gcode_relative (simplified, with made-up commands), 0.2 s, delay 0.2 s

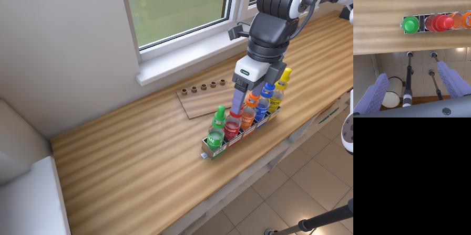R 457 134 347, 0 1 -100, 25 -97 -1, 80. Base. Camera 248 426 661, 59 -28 -76, -47 -88 -4

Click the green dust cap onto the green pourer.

M2
